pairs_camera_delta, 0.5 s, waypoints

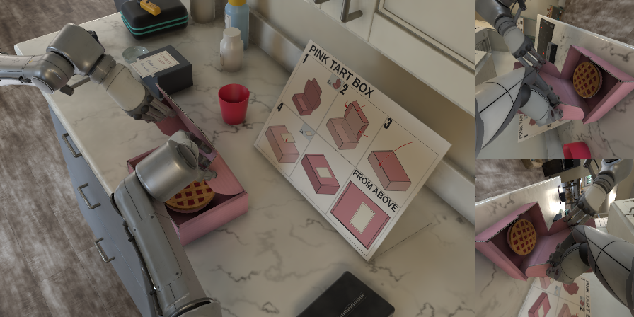R -65 19 1106, 56 26 79, -55 -60 59, 0, tips 15 31 134, 24 46 133, 6 48 134, -11 76 131. L -171 -92 1217, 55 27 79, -55 -59 59, 0, tips 15 -31 134, 23 -47 133, 6 -48 134, -11 -72 131. Base. Camera 976, 0 -70 -71

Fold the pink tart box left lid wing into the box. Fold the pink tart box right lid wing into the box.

R: position x=-29 y=+43 z=+18 rotation rx=+11.9 ry=+12.9 rz=-12.7 thumb thumb_x=+1 thumb_y=+10 thumb_z=-2 index index_x=-1 index_y=-1 index_z=+0 middle middle_x=+0 middle_y=+0 middle_z=+0 ring ring_x=+0 ring_y=-1 ring_z=+0 | L: position x=-27 y=+44 z=+17 rotation rx=+11.9 ry=+13.0 rz=-12.3 thumb thumb_x=+1 thumb_y=-9 thumb_z=-3 index index_x=-1 index_y=+2 index_z=-1 middle middle_x=+0 middle_y=+0 middle_z=+0 ring ring_x=+0 ring_y=+2 ring_z=+0 | base forward=+0 left=+0 turn_left=+0.0
